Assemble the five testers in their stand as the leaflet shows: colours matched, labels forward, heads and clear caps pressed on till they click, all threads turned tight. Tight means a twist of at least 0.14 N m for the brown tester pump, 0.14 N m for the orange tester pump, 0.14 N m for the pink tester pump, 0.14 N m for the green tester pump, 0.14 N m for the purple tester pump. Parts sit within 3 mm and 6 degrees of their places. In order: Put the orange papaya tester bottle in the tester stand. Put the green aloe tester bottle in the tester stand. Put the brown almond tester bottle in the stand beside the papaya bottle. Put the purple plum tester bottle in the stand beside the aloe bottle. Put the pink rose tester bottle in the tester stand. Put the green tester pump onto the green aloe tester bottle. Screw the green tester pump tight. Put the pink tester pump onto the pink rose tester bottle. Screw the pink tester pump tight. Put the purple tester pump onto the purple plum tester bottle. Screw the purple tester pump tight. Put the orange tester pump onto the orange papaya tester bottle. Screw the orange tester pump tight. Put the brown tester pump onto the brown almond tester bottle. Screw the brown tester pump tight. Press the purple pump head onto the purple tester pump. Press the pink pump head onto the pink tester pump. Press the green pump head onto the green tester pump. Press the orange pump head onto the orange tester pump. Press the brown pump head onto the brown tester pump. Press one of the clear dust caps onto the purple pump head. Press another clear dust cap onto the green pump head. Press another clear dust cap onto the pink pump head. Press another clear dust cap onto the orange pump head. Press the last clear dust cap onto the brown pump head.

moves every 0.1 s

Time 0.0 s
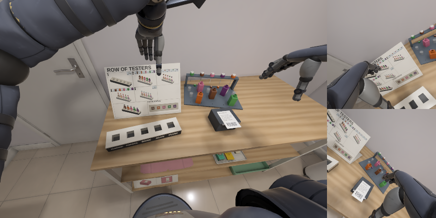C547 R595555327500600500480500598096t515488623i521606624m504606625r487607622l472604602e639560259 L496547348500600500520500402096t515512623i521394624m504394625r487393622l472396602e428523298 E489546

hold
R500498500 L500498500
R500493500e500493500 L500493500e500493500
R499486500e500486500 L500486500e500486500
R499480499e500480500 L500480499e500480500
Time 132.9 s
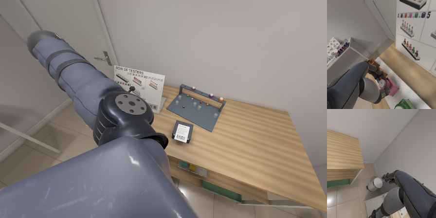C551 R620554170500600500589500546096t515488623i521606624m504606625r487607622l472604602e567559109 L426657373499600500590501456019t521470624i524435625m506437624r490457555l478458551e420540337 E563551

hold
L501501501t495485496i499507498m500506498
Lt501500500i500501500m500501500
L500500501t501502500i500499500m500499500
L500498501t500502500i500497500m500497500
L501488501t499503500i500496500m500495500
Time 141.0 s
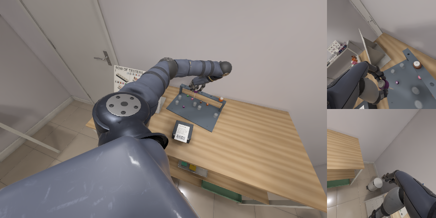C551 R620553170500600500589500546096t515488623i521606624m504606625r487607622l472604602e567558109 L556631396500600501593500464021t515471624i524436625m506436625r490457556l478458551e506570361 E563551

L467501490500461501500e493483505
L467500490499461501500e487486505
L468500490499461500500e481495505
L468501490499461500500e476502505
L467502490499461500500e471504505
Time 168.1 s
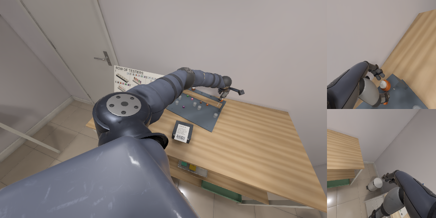C551 R620554170500600500589500546096t515488623i521606624m504606625r487607622l472604602e566558109 L610653399500600500431500427041t515481624i524425625m506425625r490460566l479461559e524576351 E563551

hold
hold
Lt500496500i500504500m500503500
Lt500495500m500504500
Li500504500
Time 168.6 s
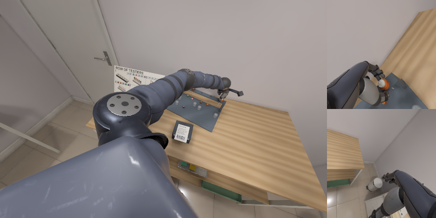C551 R620554170500600500589500546096t515488623i521606624m504606625r487607622l472604602e566558109 L610655398500600500431500427034t515477624i524429625m506428625r490460566l479461559e524577351 E563551

Lt500496500i500504500m500504500
Lt500496500i500504500m500504500
Li500504500m500504500
Lt500496500i500504500m500504500
Lt500496500i500504500m500504500
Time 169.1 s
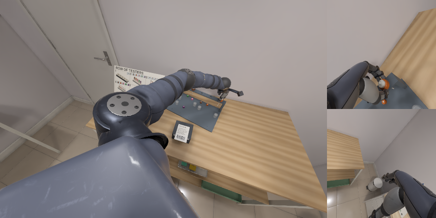C551 R620554170500600500589500546096t515488623i521606624m504606625r487607622l472604602e566558109 L610654399500600500431500427025t515473624i524433625m506434625r490460566l479461559e524577351 E563551

Lt500501500i500499500m500504500
Li500499500m500504501
Lt501491498i499505499m500502499r500500499
Lt501482496i499509498m500505497r500500497l501500498
L500498500t501486496i499507498m500504497
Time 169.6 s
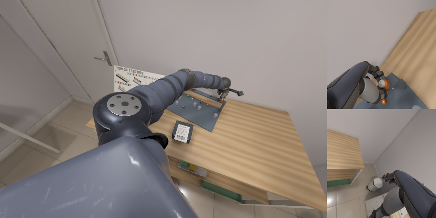C551 R620554170500600500589500546096t515488623i521606624m504606625r487607622l472604602e566558109 L610654399500600500431500427022t515472624i524434625m506436625r490460564l479461558e524577351 E563551

L500489500t501486496i499508498m500506498r500500497l501499497
L500476500t501485496i499509498m500507498r500500497l501500497
L500464500
L498459500500499500500t501484496i499509497r500500497l500500498
L492459499500493500500t501484495m499507497r500500497l500500498
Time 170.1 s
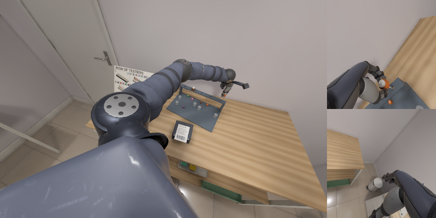C551 R620554170500600500589500546096t515488623i521606624m504606625r487607622l472604602e566558109 L610641399500600500432500427021t515472624i524435626m506436625r490460561l479461555e520569356 E563551

L483464498500485500500t502483495i498509497l500500498
L468478496500473500500t502482494i498510497m499508496r500499497l500499498
L456492495499463500500t502480494i498511497m500509497
L451499495499457501500t502479493i498512497m500509497l500499499
L451500495500456501500r500499499l500499499
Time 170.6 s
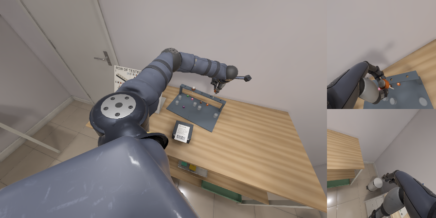C551 R620554170500600500589500546096t515488623i521606624m504606625r487607622l472604602e567558109 L593631397501600500478500403021t515471624i524435625m506436625r490459557l478460552e509561362 E563551

L451501495500456501500m500509496
L450501494500456501500
L450500494499456501500r499499499l500499499
L450500494499456501500
L449500495499456501500
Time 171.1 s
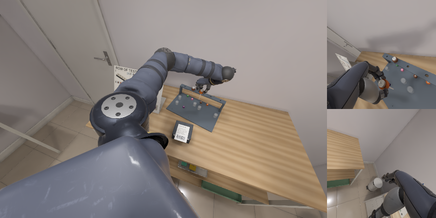C551 R620554170500600500589500546096t515488623i521606624m504606625r487607622l472604602e566558109 L567630394501600501554500416021t515471624i523435626m506437625r490458556l478458551e502562364 E563551

L450500495499456501500
L450501495499456501500e485501504
L450500494499456501500e480498504
L450499494499456501500e480490505
L450500494499455501500e476490504
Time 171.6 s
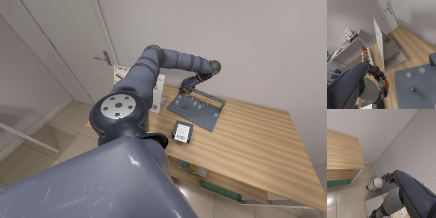C551 R620553170500600500589500546096t515488623i521606624m504606625r487607622l472604602e567558109 L538629390500600501599500488021t515471624i523435626m506437625r489458556l478458551e492559366 E563551

L450500495499455501500
L450500495499456500500
L449501495499456500500
L449499495499456500500
L450499495499456500500
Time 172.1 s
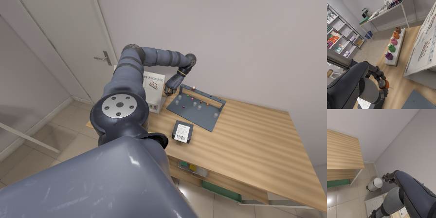C551 R620553170500600500589500546096t515488623i521606624m504606625r487607622l472604602e567558109 L511629387499600500577500563021t515471624i523435626m506437625r489458556l478458551e471559366 E563551

L451499494499456500500
L451499494499456500500
L450499494499457500500t501479493i499512496m500508497r500499500
L450499495500457500500
L450499495500457500500
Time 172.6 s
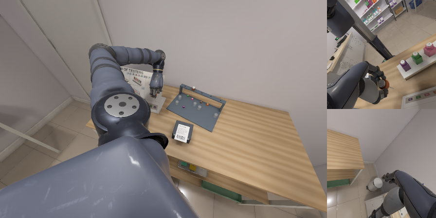C551 R620553170500600500589500546096t515488623i521606624m504606625r487607622l472604602e567558109 L485629384500600500508500600020t515471624i524435625m506436625r490457556l478458551e444556358 E563551

L451499495500457499500
L451499494500457499500e453492467
L450499494499457500500
L451499494499457499500
L450499495500457500500
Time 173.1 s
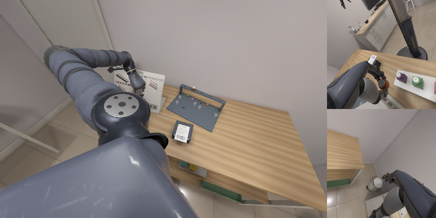C551 R620553170500600500589500546096t515488623i521606624m504606625r487607622l472604602e567558109 L459628381501600499434501575020t515471624i524435625m506436625r490457556l478458551e420550339 E563551

L451499495501457500500e466493455
L451499494500457500500e469497452
L452499494500457499500e473499451
L451499494500457500500
L451499495500457500500
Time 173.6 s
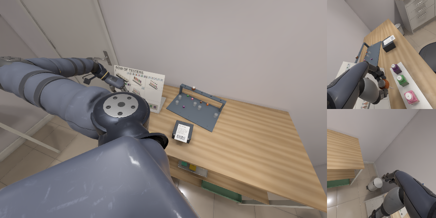C551 R620553170500600500589500546096t515488623i521606624m504606625r487607622l472604602e567558109 L433627378501600500400501504020t515471624i525435625m506436625r490457556l478458551e405547315 E563551

L451498495501457500500
L452500494501458500500
L454507494500460500500e496483474
L459514495500464500500e501479490
L474521498500477501500e502489501
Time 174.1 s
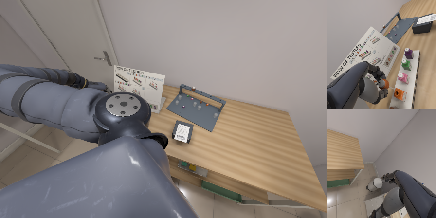C551 R620553170500600500589500546096t515488623i521606624m504606625r487607622l472604602e567558109 L409631376502600501422502437020t515471624i524435625m506436625r490457556l478458551e401540300 E563551

L490523500t503479493i497512496m500508497e501503505
L500516501
hold
hold
L500499499501500500500
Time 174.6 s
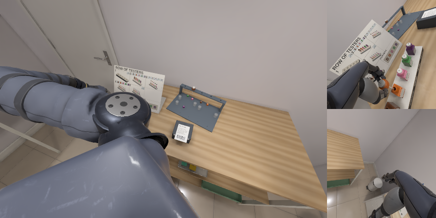C551 R620553170500600500589500546096t515488623i521606624m504606625r487607622l472604602e567558109 L408637375501600501424501435021t515471624i523435625m506436625r490457556l478458551e402542301 E563551

L500499500
L500500501
L500504502499500500500
L500511502499500499500
L501522501
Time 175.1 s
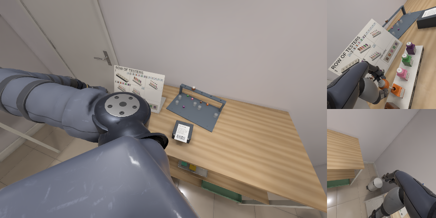C551 R620553170500600500589500546096t515488623i521606624m504606625r487607622l472604602e567558109 L408640376502600501424502435021t515471624i523435625m506436625r490457556l478458551e401543302 E563551

L500531500
L500532500
L500527501
L500516500
hold
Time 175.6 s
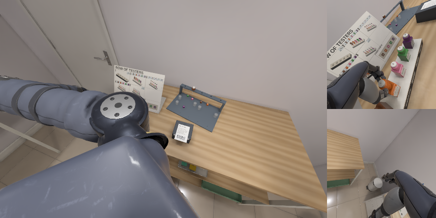C551 R620553170500600500589500546096t515488623i521606624m504606625r487607622l472604602e567558109 L408653376502600501424502435021t515471624i523435625m506436625r490457556l478458551e401554304 E563551

hold
L500499500
hold
L500501501
L500502500
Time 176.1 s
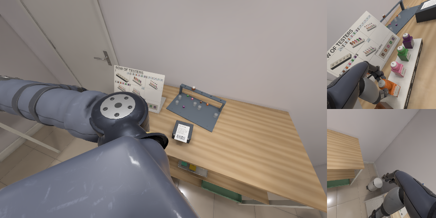C551 R620553170500600500589500546096t515488623i521606624m504606625r487607622l472604602e567558109 L408653376502600501424502435021t515471624i523435625m506436625r490457556l478458551e401554305 E563551

L500503500
L500502500
L500503500
L500504500
L500505500
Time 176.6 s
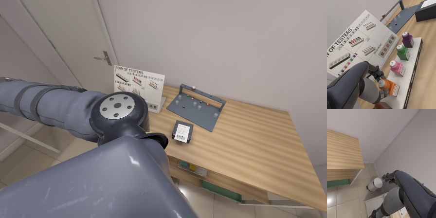C551 R620553170500600500589500546096t515488623i521606624m504606625r487607622l472604602e567558109 L408654376502600501424502435021t515471624i523435625m506436625r490457556l478458551e401556305 E563551

L500505500
hold
hold
hold
hold
L500500500500515500500
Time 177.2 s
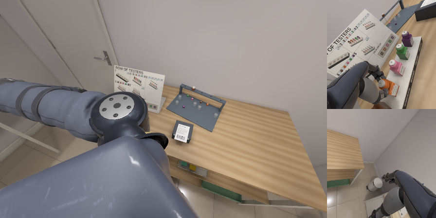C551 R620553170500600500589500546096t515488623i521606624m504606625r487607622l472604602e567558109 L408655376502600501423502436021t515471624i523435625m506436625r490457556l478458551e401557305 E563551

L500500500500532500500
L501501501500545500500i498513496m500507498
L501501502500553500500e520524542
L501500502499557501500e524530541
L501500501499557501500e526533537
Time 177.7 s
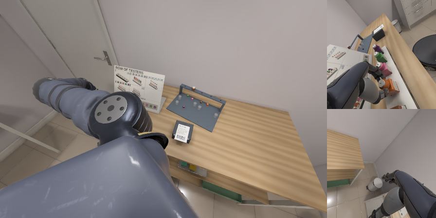C551 R620553170500600500589500546096t515488623i521606624m504606625r487607622l472604602e567558109 L408656376502600500401502510021t516471624i523435625m506436625r490457556l478458551e409568322 E563551

L501500500499557501500e527526533
L501500500499557501500t500479493i499514495e525515529
L501500500499557501500
L501500500499558501500
L501500500499558501500
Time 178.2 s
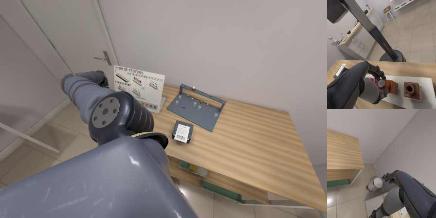C551 R620553170500600500589500546096t515488623i521606624m504606625r487607622l472604602e567558108 L409656376500600498469502595020t515471624i524435625m506436625r490457556l478458551e419573336 E563551

R500500499 L501500499500557501500
L500500499500557500500
L500500499499557500500e493477495
L500500499499557500500
L500500499500557500500e489477489
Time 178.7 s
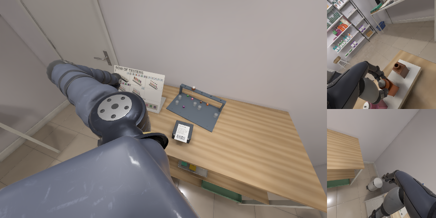C551 R620553170500600500589500546096t515488623i521606624m504606625r487607622l472604602e567558109 L409656376498600499567502574020t515471624i524435625m506436625r490457556l478458551e417560336 E563551

L500500499500556500500e487479485
L500500499500556500500
L499500499501556500500e488476481
L499500499501556500500e488478479
L499500500501553500500
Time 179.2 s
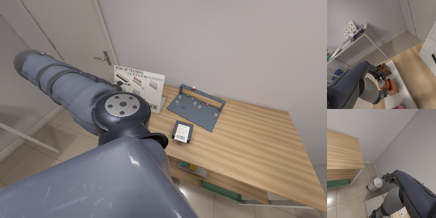C551 R620553170500600500589500546096t515488623i521606624m504606625r487607622l472604602e566558109 L409656376498600501599502490020t515471624i524435625m506436625r490457556l478458551e411548327 E563551

L499500500500547500500e491483480
L500500500500529500500
L500500500501510500500
hold
hold
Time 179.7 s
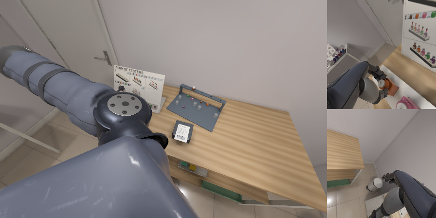C551 R620553170500600500589500546096t515488623i521606624m504606625r487607622l472604602e567558109 L409656376498600502585502447020t515471624i524435625m506436625r490457556l478458551e408543321 E563551

hold
hold
L499500500
hold
L499500500
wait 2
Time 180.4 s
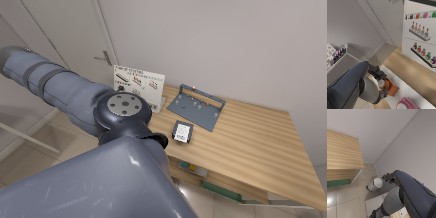C551 R620553170500600500589500546096t515488623i521606624m504606625r487607622l472604602e567558109 L408656376498600502585502448020t515471624i524435625m506436625r490457556l478458551e408543321 E563551

L499499500t501489497i498507498m500504498
Lt499500500i500501500m500501500
L500498500t500501500i500499500m500499500
L500498500500498500500t500502500i500497500m500497500
L500499500500485500500t500503500i500496500m500496500
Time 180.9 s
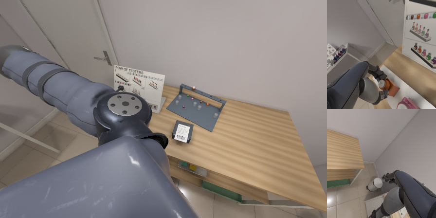C551 R620553170500600500589500546096t515488623i521606624m504606625r487607622l472604602e567558109 L408656376498600502586502449025t515474624i524433625m506435626r490457556l478458551e408543321 E563551

L501500501500470500500t500506500i500493500m500491500r500501502l500501501e506510514
L502500502500456500500i500495500m500493500r500500504l501503503
L501500502500447500500m500496500r500501504l500501504e509522519
L501500501500444500500r501503504l501501503
L501500501499443499500r500502504l501501506e512523520
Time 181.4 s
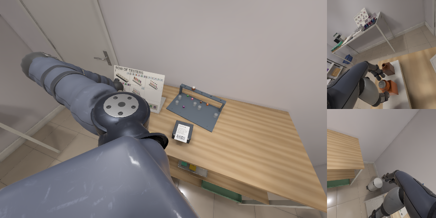C551 R620553170500600500589500546096t515488623i521606624m504606625r487607622l472604602e567558109 L408656376498600501597502525037t515479624i524427625m506427626r490458560l478460554e412551330 E563551

L500500501499443499500r500501505
L500500500500442499500i499500500e512522515
L500499500500443500500r500500502e510523511
L500500500500443499500r500500501
L500500500500443499500r500500501e507522505
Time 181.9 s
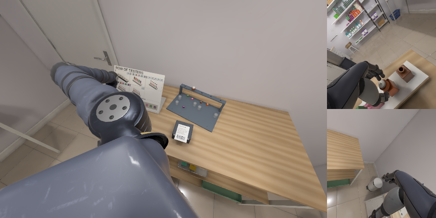C551 R620553170500600500589500546096t515488623i521606624m504606625r487607622l472604602e566558109 L408656376499600499525501597038t515480624i523427625m506427626r490460565l479461559e418563337 E563551

L500499501500444500500
L499499500500444500500e499522493
L499500499501444500500
L499501498501444500500
L499500499501444500500
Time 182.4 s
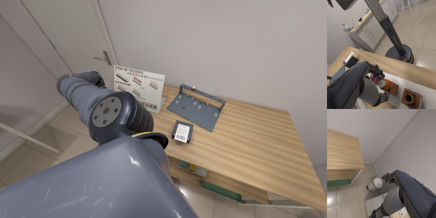C551 R620553170500600500589500546096t515488623i521606624m504606625r487607622l472604602e567558109 L408655376500600499429500571038t515480624i523427625m506427626r490460566l479461559e416572332 E563551

L499500499501443500500
L499500499501443500500
L499499499501443500500e473497447
L500499500501444500500
L500498500501447500500
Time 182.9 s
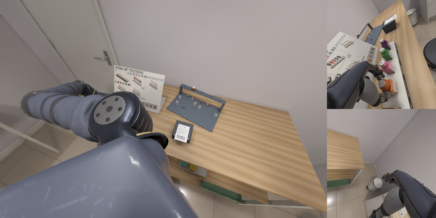C551 R620553170500600500589500546096t515488623i521606624m504606625r487607622l472604602e567558109 L408656376500600499403500474038t515480624i523427625m506427626r490460566l479461559e404571308 E563551

L501498500501453501500e487478460
L501499500501471501500
hold
L500500500501499500500
hold
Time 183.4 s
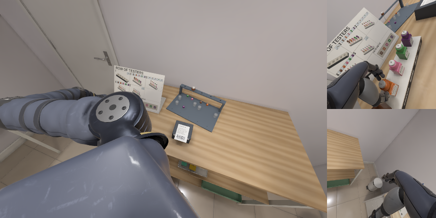C551 R620554170500600500589500546096t515488623i521606624m504606625r487607622l472604602e566558109 L408656376500600500424500434038t515480624i523427625m506427626r490460566l479461559e400566298 E563551

L500500500t500496500i500504500m500505500
Lt500495500m500506500
Li500505500m500506500
Lt500496500i500505500m500506500
Lt500496500m500506500
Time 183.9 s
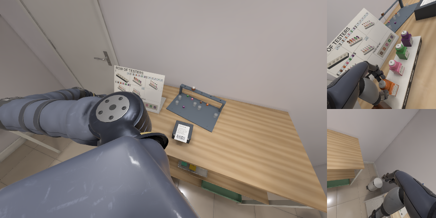C551 R620554170500600500589500546096t515488623i521606624m504606625r487607622l472604602e566558109 L408656376500600500424500435028t515475624i523432625m506433626r490460566l479461559e401566298 E563551

Lt500496500i500505500m500506499
Lt500501500i500505500m500500499
Lt500498500i500501500m500502499
Lt501486496i499504498m500507497r500500499l500499499
Lt503474492i499508497m499512496r500500497l500500498
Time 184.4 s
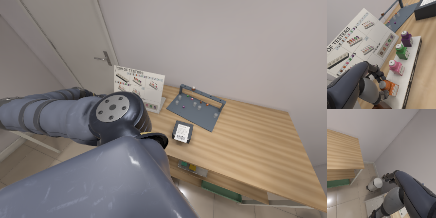C551 R620554170500600500589500546096t515488623i521606624m504606625r487607622l472604602e566558109 L408656376500600500424500435025t515475625i524436626m506436625r490460566l479461559e400566298 E563551

L500501500500502500500i499510497l501500497
L500501500500515500500t502478493r500500497l501500497
L500502500500530500500t502478493i498511496m500512495r500500497
L500502501500544500500t502476492i498513496m500512495l501500498
L500502501499553501500t502474491m500513495r500500497l500500498
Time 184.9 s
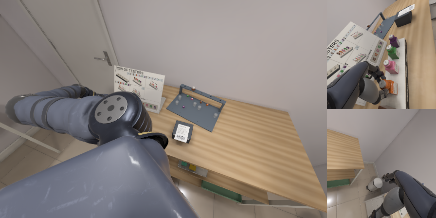C551 R620554170500600500589500546096t515488623i521606624m504606625r487607622l472604602e566558109 L408656376500600501408500460021t516472624i524435625m506437625r490460562l479461556e403570307 E563551

L500502501499557501500t502471489i498514495m500514494l500500498
L499502501499557501500t502470489i498515495r500499497l500500498
L499502500499557501500r500499497l500499498
L499501499499558501500
L499501499499558501500t502470488r500499498l500499499
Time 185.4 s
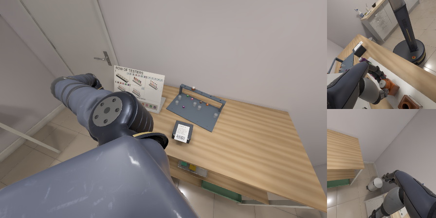C551 R620554170500600500589500546096t515488623i521606624m504606625r487607622l472604602e566558109 L408656376500600501425499566020t516472624i524436625m506438625r490459557l479460552e415572331 E563551

L499501500499557501500
L499501500499557501500e507485513
L499502500500557500500r499499499l500499499
L499502500500557500500e498480502
L499502500500557501500
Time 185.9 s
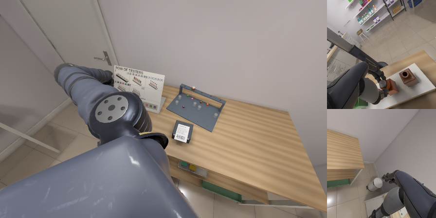C551 R620553170500600500589500546096t515488623i521606624m504606625r487607622l472604602e566558109 L408656376500600500520500598020t515471624i524436625m506437625r490458556l478459551e418563338 E563551

L500502500500557501500e492480493
L500502500500557500500
L500502501500557500500e489478485
L499502501500557500500
L500502501500557500500e488479481
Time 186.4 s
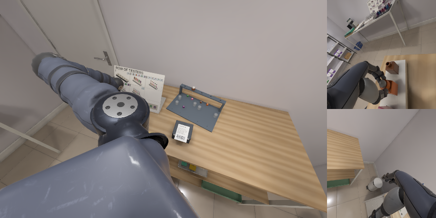C551 R620553170500600500589500546096t515488623i521606624m504606625r487607622l472604602e566558109 L408656376500600500591500541020t515471624i524435625m506437625r490458556l478459551e414551332 E563551

L500502501500557500500
L500502501501554499500e490480480
L500502500501547499500
L501502500500529499500
hold
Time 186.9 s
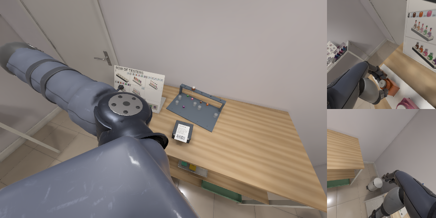C551 R620553170500600500589500546096t515488623i521606624m504606625r487607622l472604602e567558109 L408656376499600499586500449020t515471624i524435625m506437625r490458556l478459551e410542324 E563551

hold
L501501501501500500500
Le497504496
hold
hold
